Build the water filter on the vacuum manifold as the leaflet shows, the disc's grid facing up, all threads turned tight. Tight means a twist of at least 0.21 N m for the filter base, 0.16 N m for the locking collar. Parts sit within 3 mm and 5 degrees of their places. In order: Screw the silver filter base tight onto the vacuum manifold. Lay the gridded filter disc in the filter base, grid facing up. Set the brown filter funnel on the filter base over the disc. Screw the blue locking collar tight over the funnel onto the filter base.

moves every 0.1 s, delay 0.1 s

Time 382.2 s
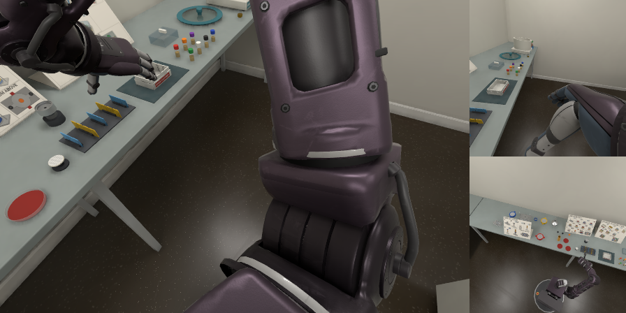C553 R448559341466588534571500571081t513490603i518589604m503590605r489590602l476588586e505490312 E448553

hold
R500497498
R500493498e500493500
R500487499e500487500
R500483499e499482501
R500480499e500480501
R500476498e501478500
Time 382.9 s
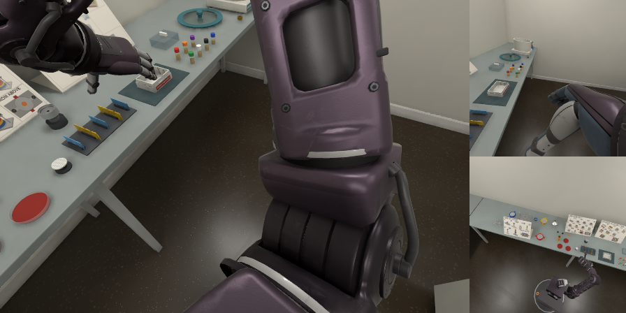C553 R448559341466588534571500571081t513490603i518589604m503590605r489590602l476588586e505489311 E448553

R500472498e502477499
R499473499e502477499
R499477499e501478500
R500479499e500479500
R500479499e500479500
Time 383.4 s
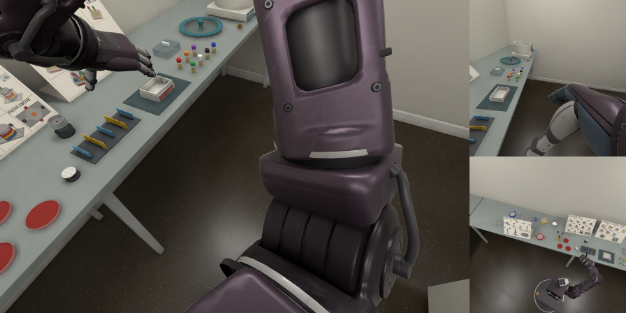C553 R448557341466588534571500571081t513490603i518589604m503590605r489590602l476588586e506490311 E448553

R500479499e500479501
R500478498e500479501
R500477498e500478500
R499477498e500478500
R499478499e500479500
